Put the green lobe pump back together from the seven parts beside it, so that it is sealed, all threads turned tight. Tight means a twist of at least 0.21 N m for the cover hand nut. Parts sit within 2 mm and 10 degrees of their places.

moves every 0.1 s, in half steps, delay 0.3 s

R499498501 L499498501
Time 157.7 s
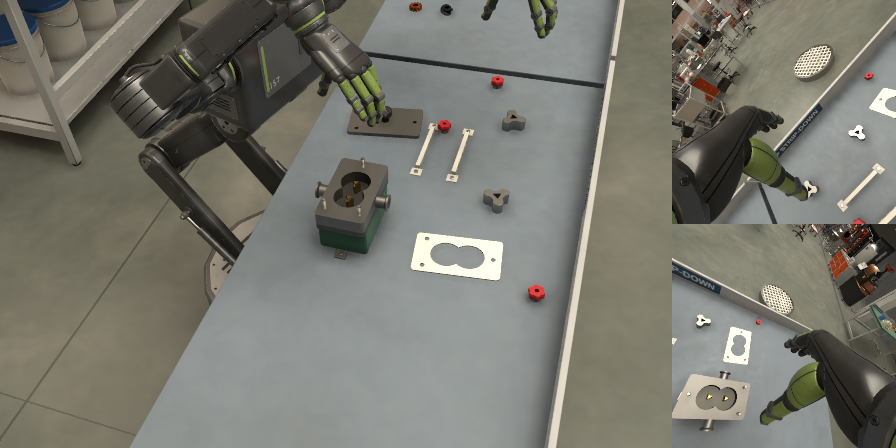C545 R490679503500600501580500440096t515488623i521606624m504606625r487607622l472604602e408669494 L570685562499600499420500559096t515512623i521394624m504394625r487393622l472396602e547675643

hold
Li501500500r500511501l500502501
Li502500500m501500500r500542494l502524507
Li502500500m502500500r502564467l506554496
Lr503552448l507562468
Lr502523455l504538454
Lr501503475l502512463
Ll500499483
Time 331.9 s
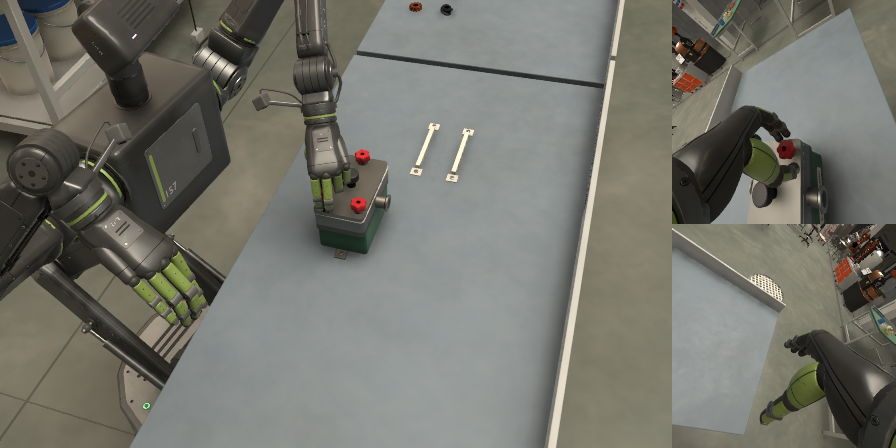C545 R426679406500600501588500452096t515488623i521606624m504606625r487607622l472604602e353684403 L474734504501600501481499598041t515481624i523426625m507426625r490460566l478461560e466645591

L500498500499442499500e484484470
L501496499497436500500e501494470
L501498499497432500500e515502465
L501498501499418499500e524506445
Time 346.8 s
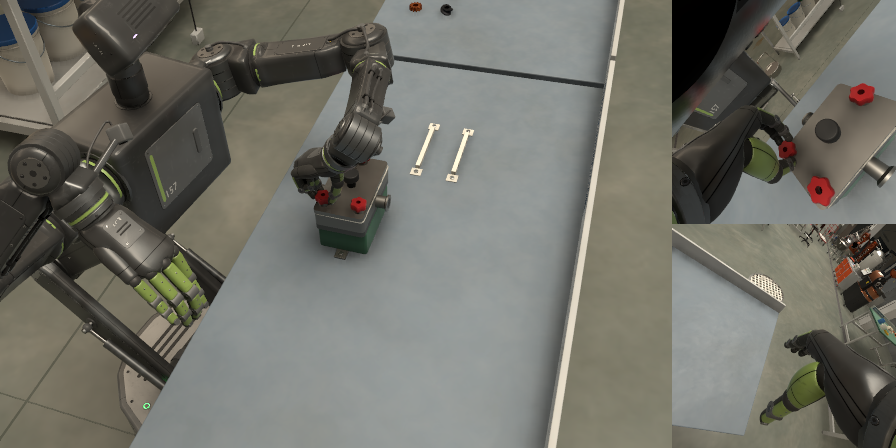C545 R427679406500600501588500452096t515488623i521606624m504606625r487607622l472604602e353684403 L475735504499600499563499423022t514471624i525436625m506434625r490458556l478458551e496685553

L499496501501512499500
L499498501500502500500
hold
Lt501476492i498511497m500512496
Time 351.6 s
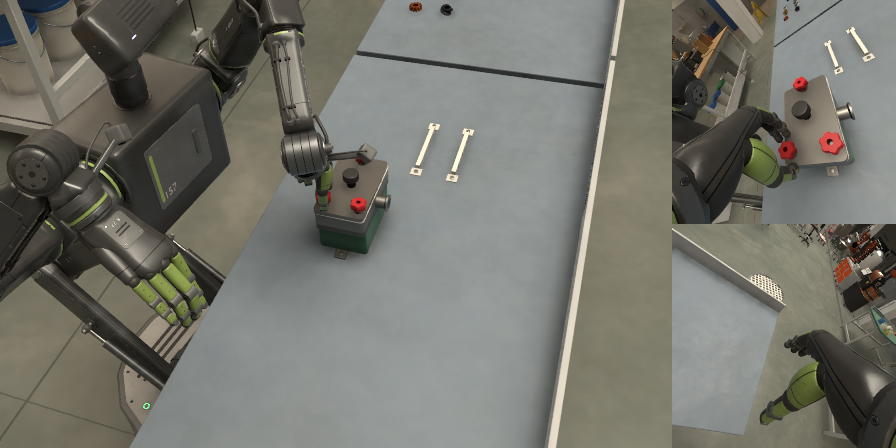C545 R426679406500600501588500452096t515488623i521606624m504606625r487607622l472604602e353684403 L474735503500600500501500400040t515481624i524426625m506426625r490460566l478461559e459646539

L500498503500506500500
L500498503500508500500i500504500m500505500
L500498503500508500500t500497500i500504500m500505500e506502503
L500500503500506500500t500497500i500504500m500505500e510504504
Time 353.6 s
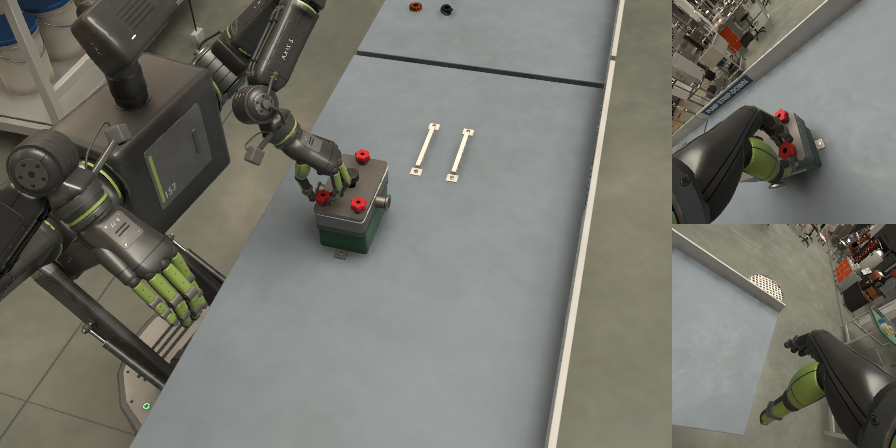C545 R426679406500600501588500452096t515488623i521606624m504606625r487607622l472604602e353684403 L474734503500600501407500538021t518472624i524437625m505435625r490460560l479460554e482656579

L503504506500584503500t499468486r500499498l500499498
L503504506501580501500
L504502504501578501500e521562530
L503502503501576504500t498469487r499499499e533580513
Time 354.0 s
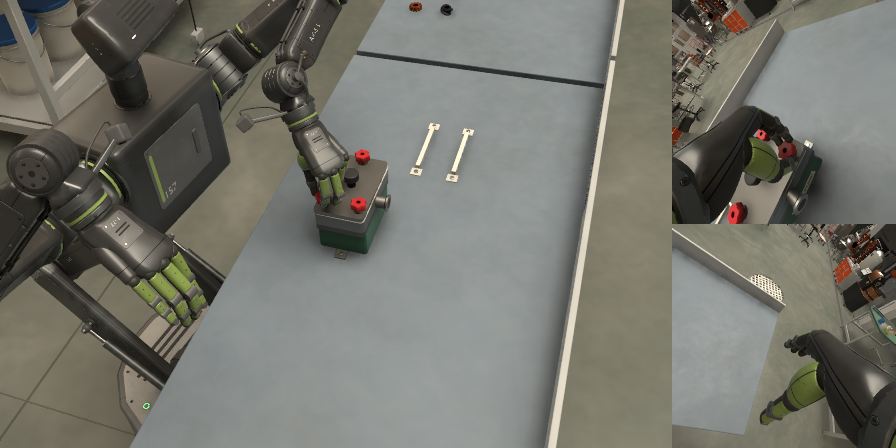C545 R426679406500600501588500452096t515488623i521606624m504606625r487607622l472604602e353684403 L474734503501600500455500589021t518472624i524437625m505435625r490459558l479459553e486669598

L504502504501578504500e534582497
L506502503501582504500
L504502501503584503500
L506500500501594501500
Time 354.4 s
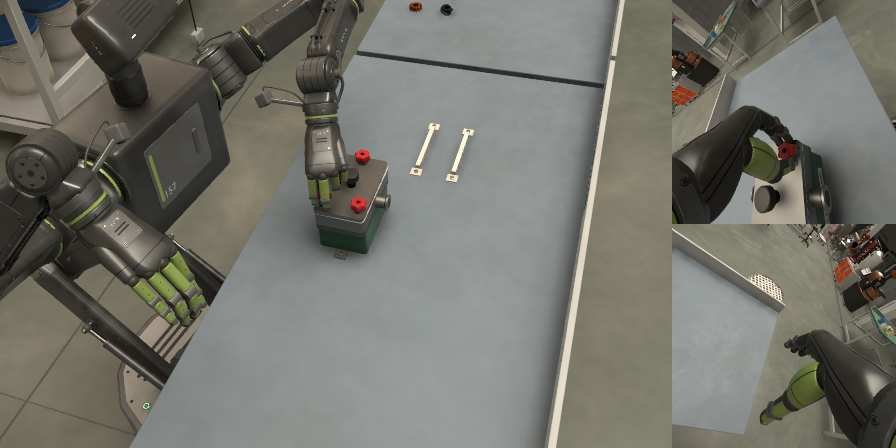C545 R426679406500600501588500452096t515488623i521606624m504606625r487607622l472604602e353684403 L474734504502600500512500599021t516472624i523437625m505434625r490458556l478458551e492684601

L506500500501602504500e528528426
L504500499501606504500
L504500496501608501500e519512401
L504498496501608501500
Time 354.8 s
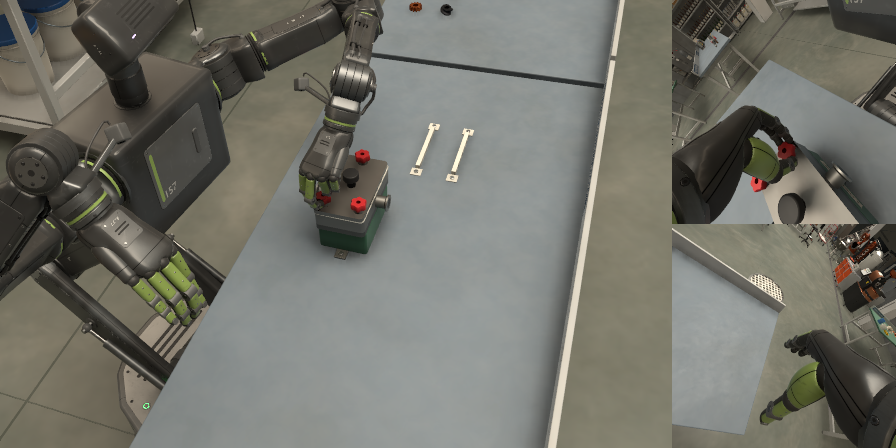C545 R426679406500600501588500452096t515488623i521606624m504606625r487607622l472604602e353684403 L474734504502600499572499570021t516472624i524437625m505434625r490458556l478458551e498693591

L503498494501608501500e504504397
L501498496503606500500
L500498494503606500500e487478405
L500498494503608500500e476442420
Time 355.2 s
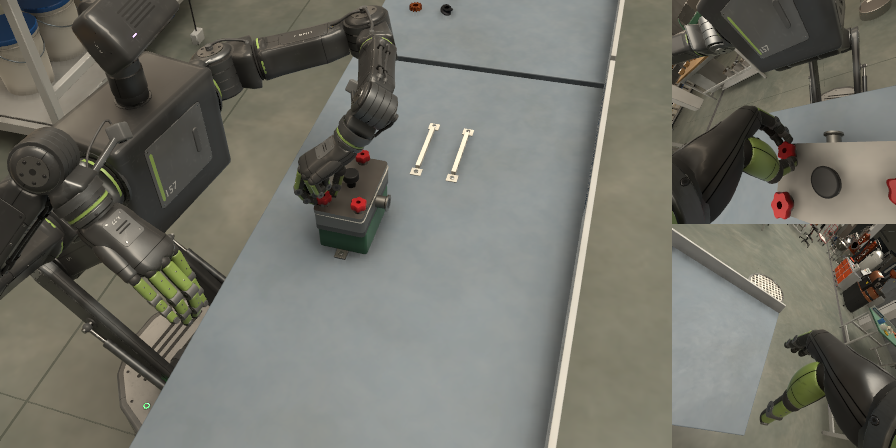C545 R426679407500600501588500452096t515488623i521606624m504606625r487607622l472604602e353684403 L475735505500600498600500496021t516472624i524437625m505434625r490458556l478458551e501695570

L497498494503606500500t498469487i498516495r500499500e464420431
L496498496503590500500e462420448
L497496497501572501500e463432463
L496498499501544501500e476458479
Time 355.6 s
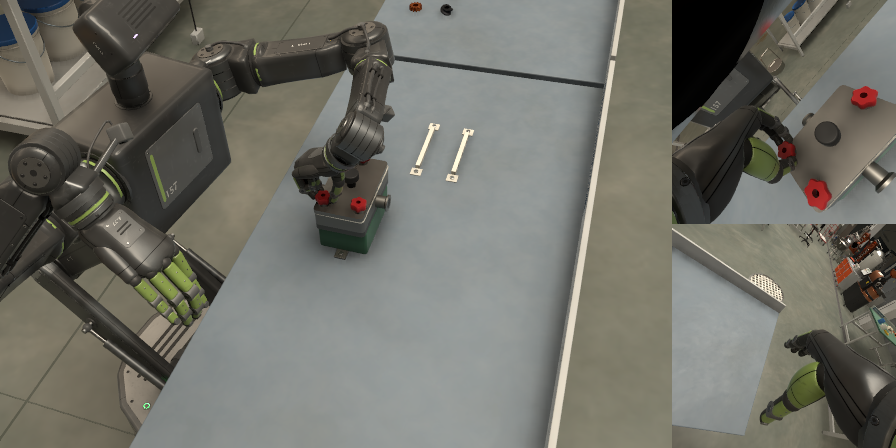C545 R427679406500600501588500452096t515488623i521606624m504606625r487607622l472604602e353684403 L475735504500600499566499425021t516472624i524437625m505434625r490458556l478458551e496685554

hold
L494498500500502500500
hold
Lt500473490i497512496m500515494
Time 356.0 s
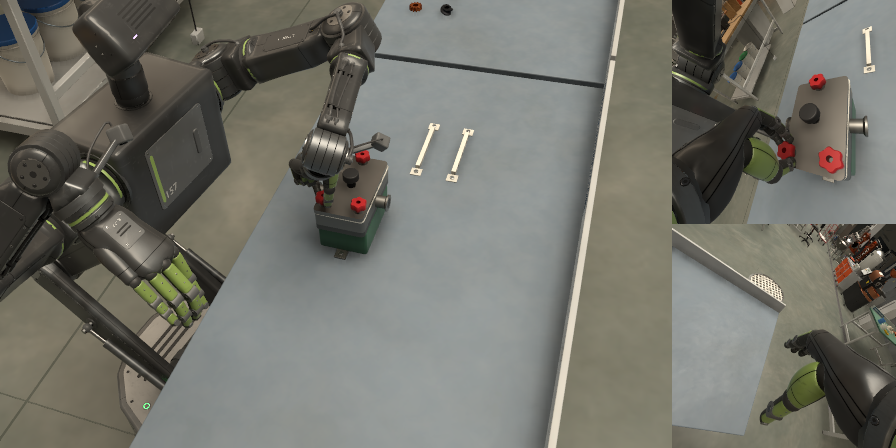C545 R427679406500600501588500452096t515488623i521606624m504606625r487607622l472604602e353684403 L475735504500600500527500404021t514471624i525438626m506433625r490457556l478458551e491676549

L494498500500498500500t500488497i499505499m500507498
L494498500500494500500t500501500i500499500m500499500
L494498500499484501500t500503500i500498500m500497500
L496498501499474501500t500504500i500496500m499496500
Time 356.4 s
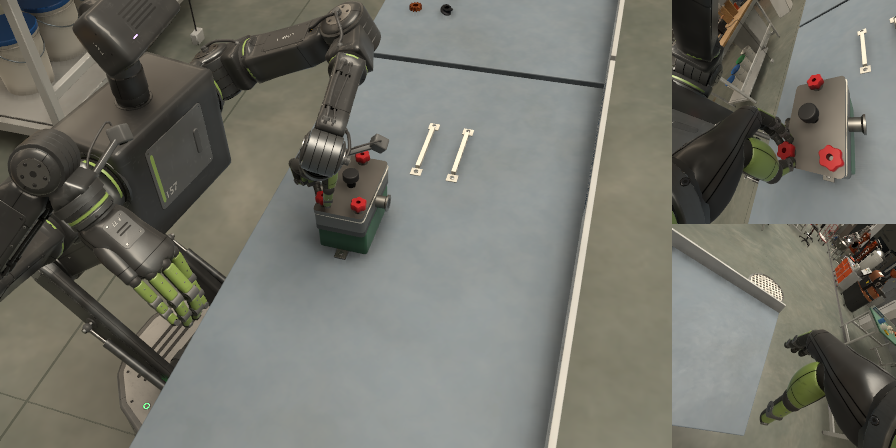C545 R427679406500600501588500452096t515488623i521606624m504606625r487607622l472604602e353684403 L475735504500600500526500404022t514472624i525438626m506433625r490457556l478458551e491676549

L497498503500456500500t500509500i500489499m500491500r500502503l500501503e503498514
L497498503500436500500t501507500i499488499m500493500r500503504
L500498503500416500500i498491499m501498499r500502506l501502506e510498541
L501500504497400500500t501501500i499498500r500500504
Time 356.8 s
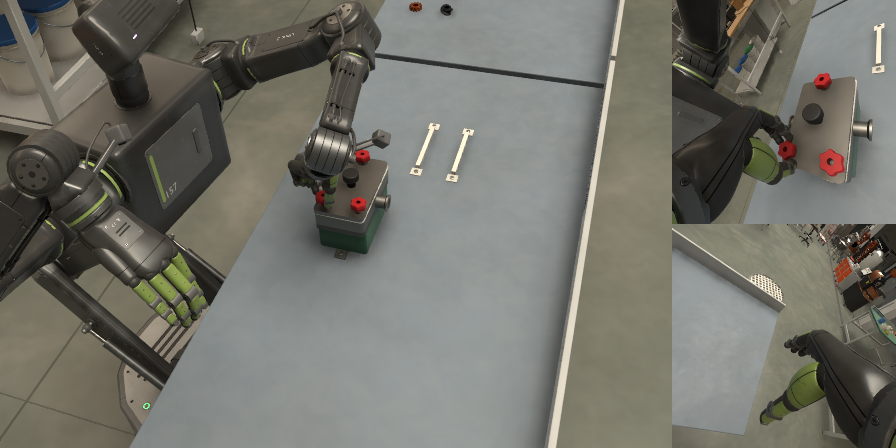C545 R426679406500600501588500452096t515488623i521606624m504606625r487607622l472604602e353684403 L475735503500600500545500411032t514477624i525432626m505428626r490457557l478459551e492676551

L499500504497394500500i499502500m500502500r500500503l500500503
L499498504500392500500r500500502l500500502e519524586
L499498504500392500500r500500502l500500502
L497500503499392499500r500500502e506526602
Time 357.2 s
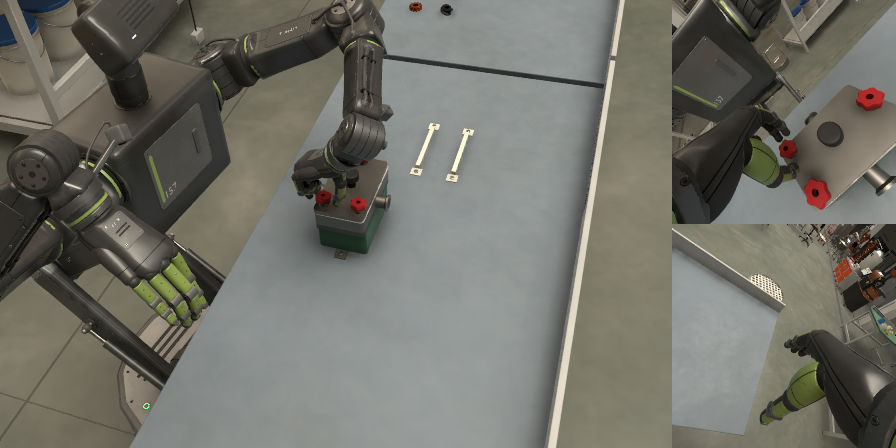C545 R427679406500600501588500452096t515488623i521606624m504606625r487607622l472604602e353684403 L475735503500600499592499462042t515481624i524424625m506425625r490459563l479460557e495677563

L497498503499390499500r500500502
L499498504499392499500e478488596
L499498504499394499500
L497500503499394499500e456452567
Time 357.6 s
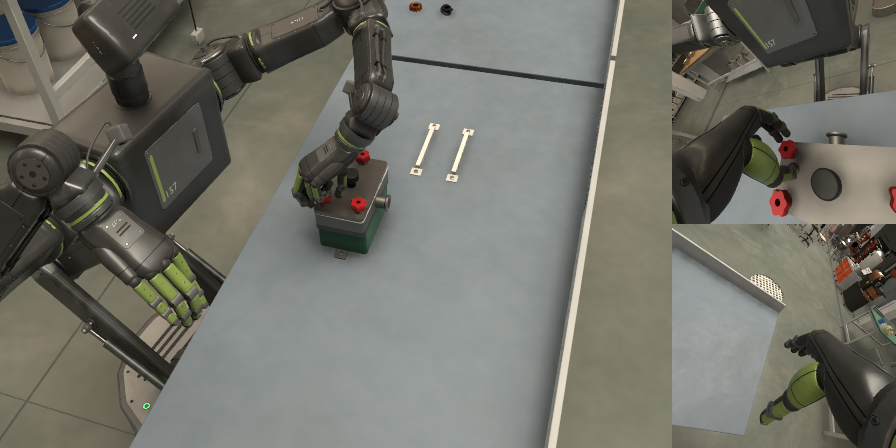C545 R427679406500600501588500452096t515488623i521606624m504606625r487607622l472604602e353684403 L475735504501600500590499543041t515481624i524425625m506426625r490460565l478460559e496681585

L497498503497404500500
L499496501497416500500e448426521
L500498500499422499500
L500498500500430500500
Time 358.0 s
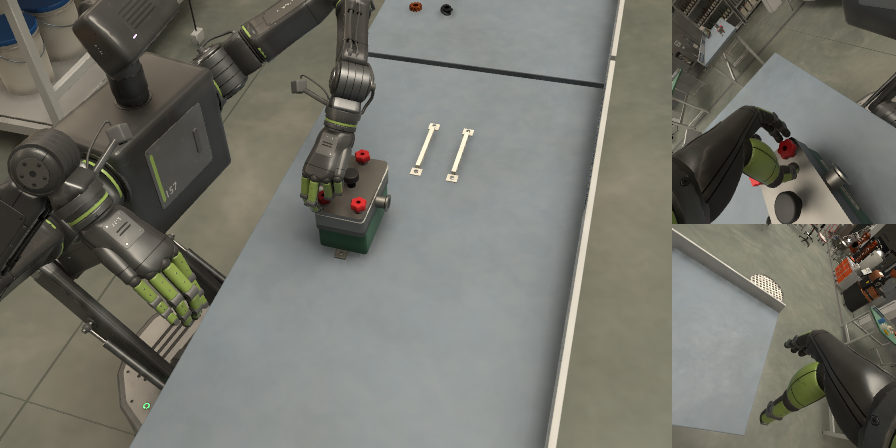C545 R426679406500600501588500452096t515488623i521606624m504606625r487607622l472604602e353684403 L475735504501600500535499594041t515481624i524425625m506426625r490460566l478460559e487671599

L500498500500438500500e418400458
L501498501499440499500
L503496503499442499500e418424444
L501496501499440499500e457462461
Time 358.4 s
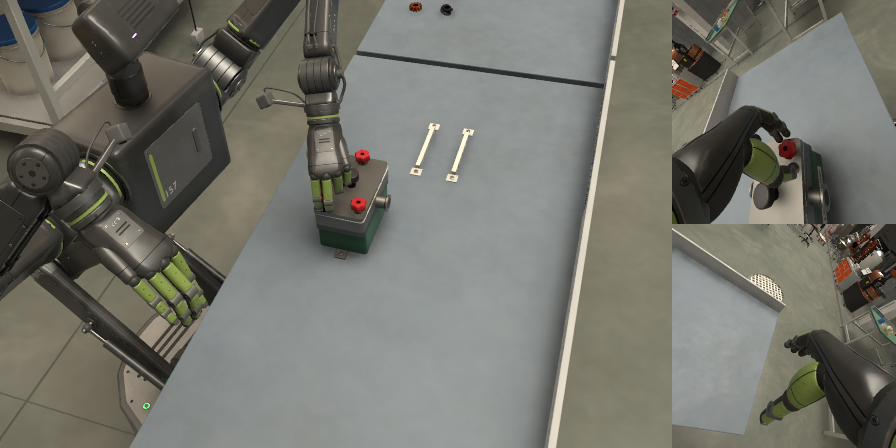C545 R426679406500600501588500452096t515488623i521606624m504606625r487607622l472604602e353684403 L474735504500600501484499599041t515481624i524425625m506426625r490460566l478460559e472651595

L501498501499438499500e491488469
L501498501497438500500e510500470
L503500500499428501500e520504457
L501500499500408500500e528510432
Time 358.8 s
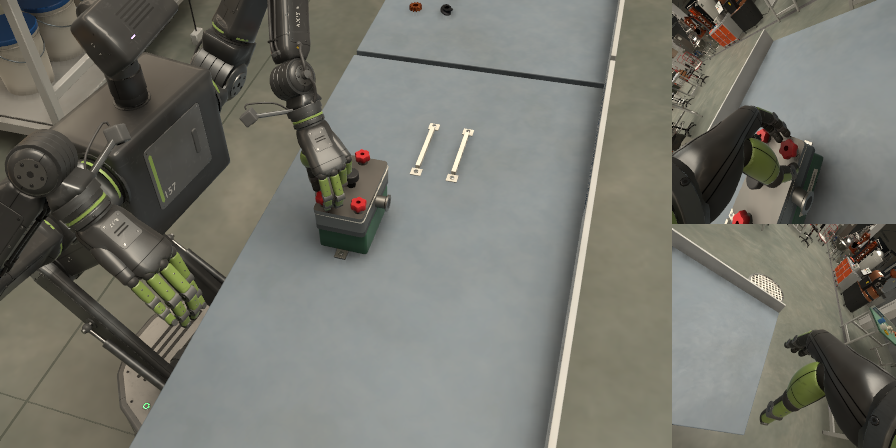C545 R426679406500600501588500452096t515488623i521606624m504606625r487607622l472604602e353684403 L474735504501600501443500582041t515481624i524425625m506426625r490460566l478460559e461640585

L499498499499396499500e535518414
L499498499499392499500e522516404
L500498500499402499500e522522412
L499500501500422500500e525528435
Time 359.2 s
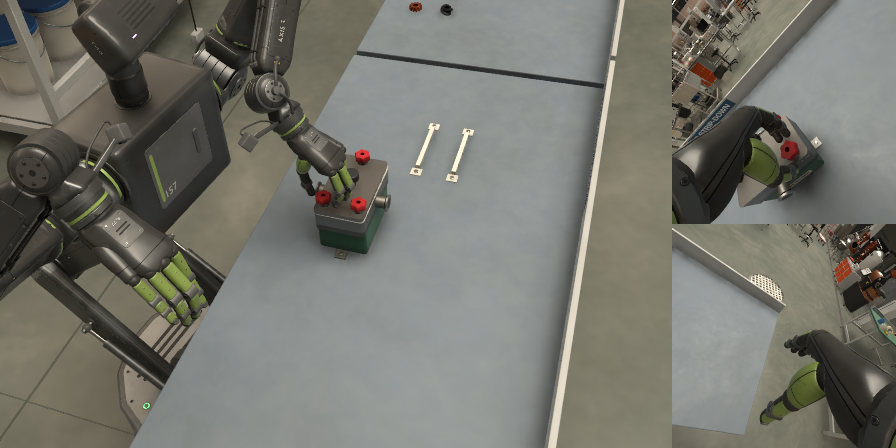C545 R426679406500600501588500452096t515488623i521606624m504606625r487607622l472604602e353684403 L474735503500600500405500530041t515481624i524425625m506426625r490460566l478460559e467643572

L500500503500448500500
L500500503500478500500
L499498504
hold
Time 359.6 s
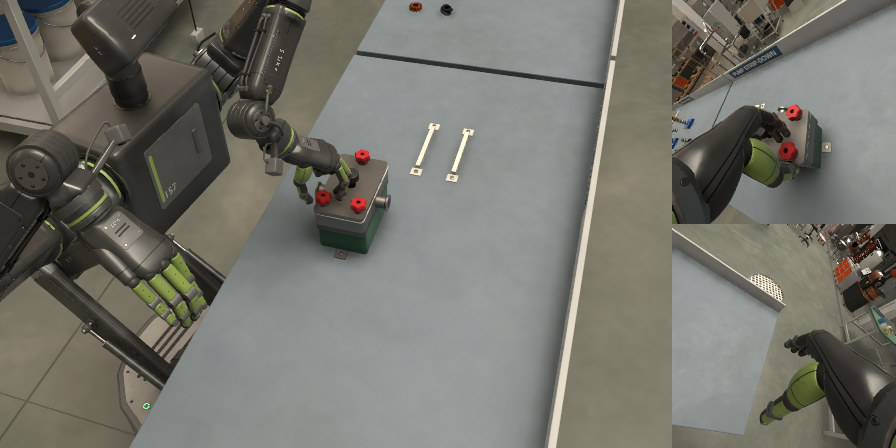C545 R426679406500600501588500452096t515488623i521606624m504606625r487607622l472604602e353684403 L474735503500600500404500471041t515481624i524425625m506426625r490460566l478460559e470647558

L500498503500500500500
Lt500496500i500504500m500505500
hold
Lt500496500i500504500m500505500
Lt500496500i500504500m500505500
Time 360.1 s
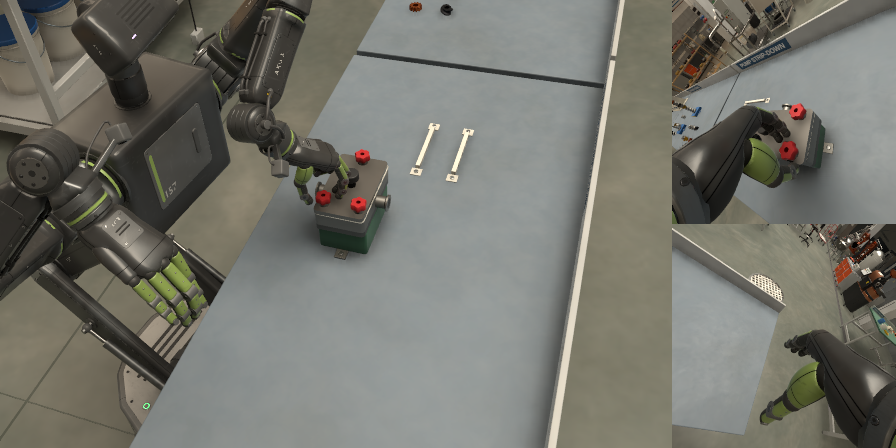C545 R426679406500600501588500452096t515488623i521606624m504606625r487607622l472604602e353684403 L474735503500600500405500469041t515481624i524425625m506426625r490460566l478460559e470647557

Li500504500m500505500
Lt500497500i500504500m500505500
Lt500501500i500504500m500505500
Li500504500m500500499
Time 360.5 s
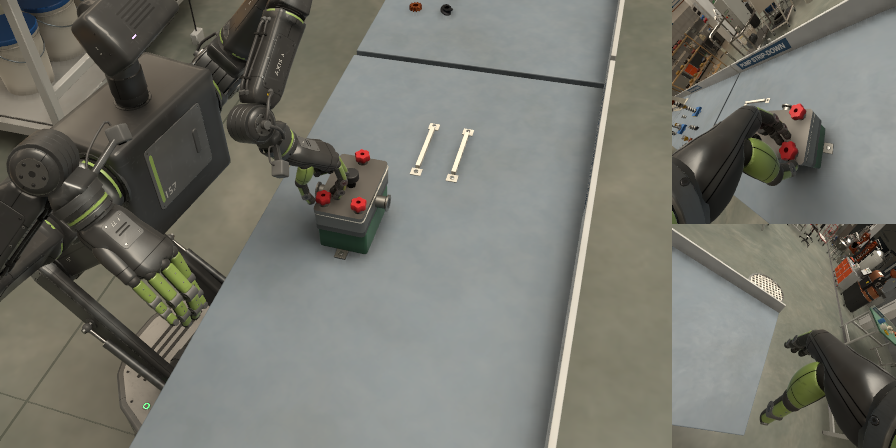C545 R426679406500600501588500452096t515488623i521606624m504606625r487607622l472604602e353684403 L474735503500600500405500469030t515476624i524431625m506433626r490460566l478460559e470647557

Li500502500
Lt501488498i499504499m500507498r500500499
Lt502476494i499510497m500513496r500500497l501500498
Lt502475493i499511496m500513495
L500500503500506500500i499512496m499514494r500500497l501499497
L501500501500520500500r500500497
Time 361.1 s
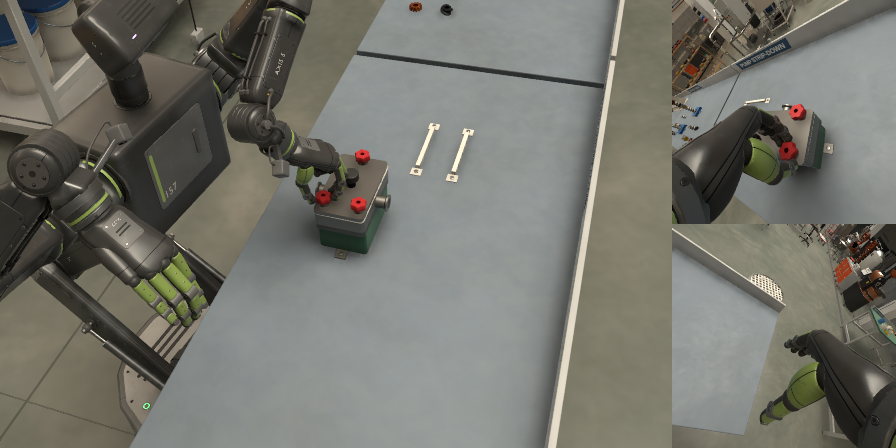C545 R426679406500600501588500452096t515488623i521606624m504606625r487607622l472604602e353684403 L474735503500600500405500469024t515475624i523435625m506436626r490460565l478460559e470647557

L499500501501540501500t502476493l500500498
L499500501501564501500t502476492r500500497l500500498
L500500503500582503500
L499502504500596503500t501473491i497513496m500514494r500499497l500499498
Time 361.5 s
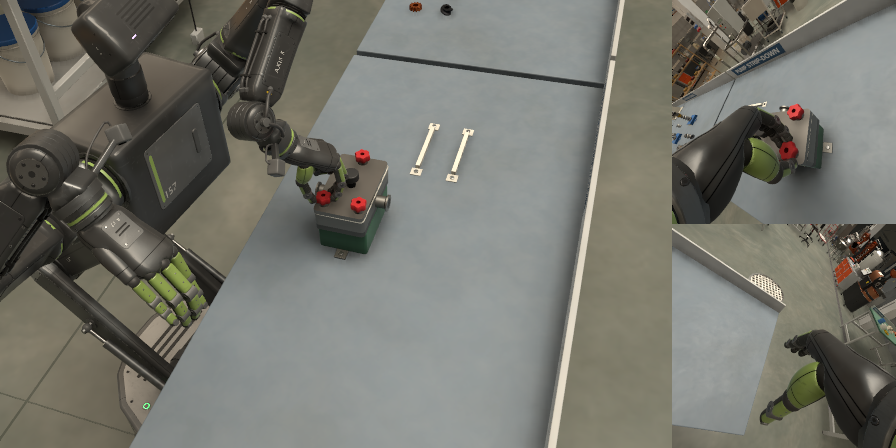C545 R426679406500600501588500452096t515488623i521606624m504606625r487607622l472604602e353684403 L474735503500600501401500485023t516474624i524436625m505437625r490460561l479460556e472647561

L497502503500602503500t500474491r500499497l500499498e540548610
L497502503501602501500t500474491l500499498
L496502504501598501500t500470489i498516495m501516493r500499498l500499498
L497502506500588503500t500469487i498517494m501517492e520560579
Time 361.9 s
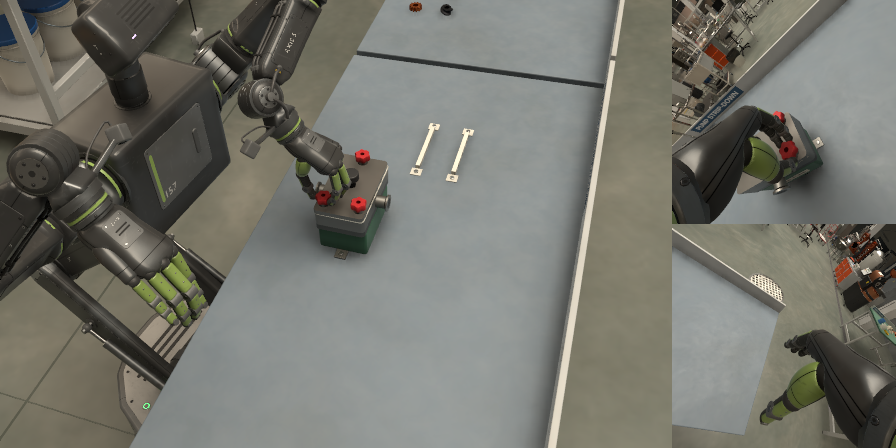C545 R426679406500600501588500452096t515488623i521606624m504606625r487607622l472604602e353684403 L474735503500600501414499552022t517473624i523435625m505437625r490459558l478459553e480655581

L497502506500580503500t500469488r500499499
L496502504500578503500r499499499
L496502504500576503500e527572527
L496502504501576501500e537586508
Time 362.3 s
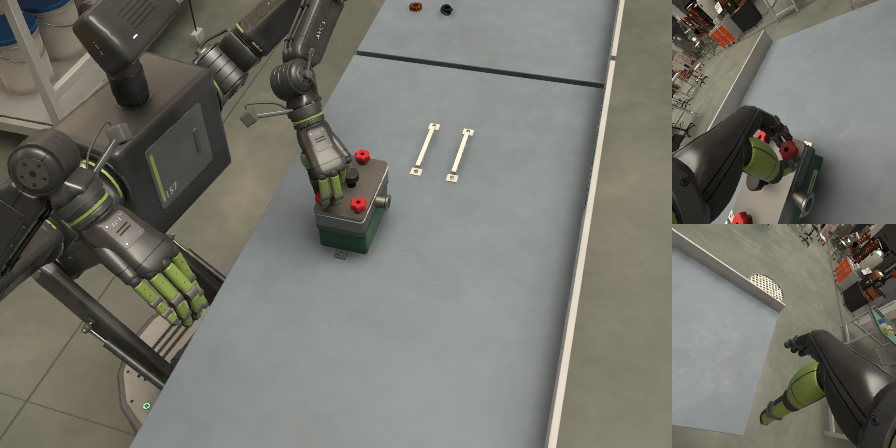C545 R427679406500600501588500452096t515488623i521606624m504606625r487607622l472604602e352684403 L475734504501600500466500594022t516472624i524435625m506436625r490458556l478458551e485667599

L496502504503578503500
L499502504503582503500
L499502504503588503500
L499500504503598503500
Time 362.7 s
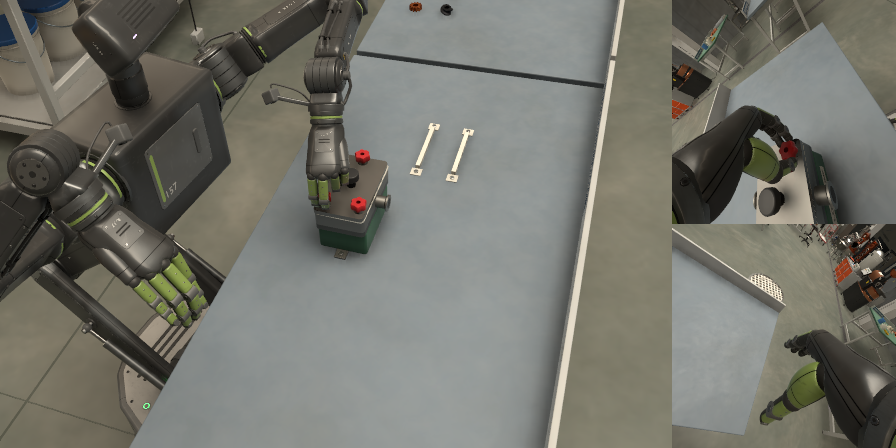C545 R427679406500600501588500452096t515488623i521606624m504606625r487607622l472604602e353684403 L475734504502600500522500597022t516473624i524436625m506436625r489458556l478458551e492683601

L499500504503606503500
L500500503503608503500e525522409
L500498503503606503500
L501498504501594501500e509506411
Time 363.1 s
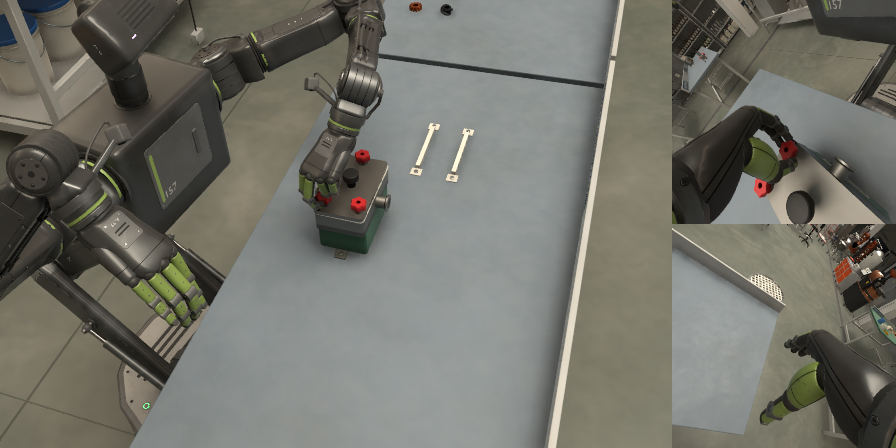C545 R426679406500600501588500452096t515488623i521606624m504606625r487607622l472604602e353684403 L475735504502600499581499559022t516473624i524436625m506436625r489458556l478458551e498692590

L501498504501580501500
L501498504503566500500
L503498503503554500500e497496446
L503496503501546499500
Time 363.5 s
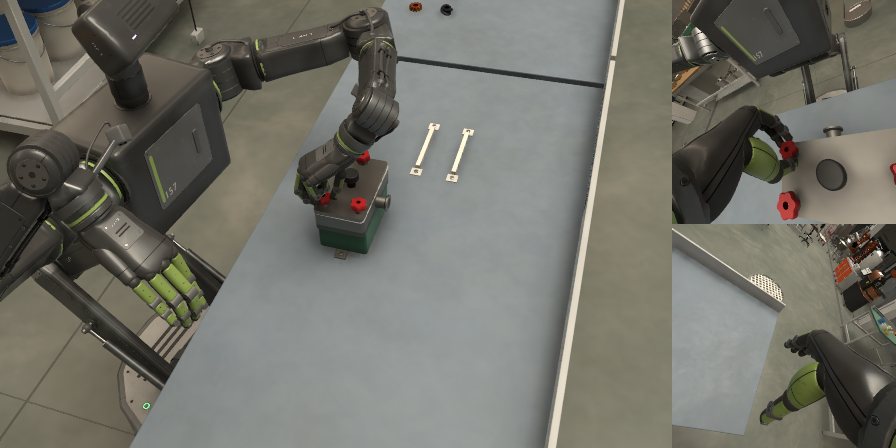C545 R426679406500600501588500452096t515488623i521606624m504606625r487607622l472604602e353684403 L475735503500600499600500493022t517473624i524435625m506436625r489458556l478458551e500694572

L501496504501540499500t496470488r500499500
L503496506501534499500
L503496506501530499500
L503496506501524499500t493470488e496492479
